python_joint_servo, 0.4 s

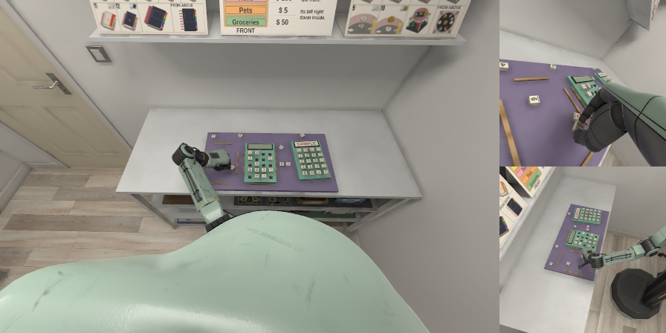R joints -49 22 74 -42 -96 88, 544 314 918, 7 -6 -100, 72 -69 9, 6, tips 20 38 148, 21 74 150, 8 53 83, -13 49 74. Torso joints 788. Base. Camera 95 22 1754, 50 16 -85, 31 -95 0
arm.servo_j([-0.852, 0.375, 1.298, -0.736, -1.673, 1.538])
arm.gripper.move(0.006)
arm.move_thumb(0.020, 0.038, 0.148)
arm.move_index(0.021, 0.074, 0.150)
arm.move_middle(0.008, 0.053, 0.083)
arm.move_ring(-0.013, 0.049, 0.074)
torso.move(0.788)
base.move(0.000, 0.000, 0.000)

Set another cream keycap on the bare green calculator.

arm.servo_j([-0.748, 0.277, 1.495, -0.686, -1.508, 1.194])
arm.gripper.move(0.000)
arm.move_thumb(0.021, 0.052, 0.144)
arm.move_index(0.023, 0.060, 0.146)
arm.move_middle(0.008, 0.053, 0.078)
arm.move_ring(-0.013, 0.050, 0.070)
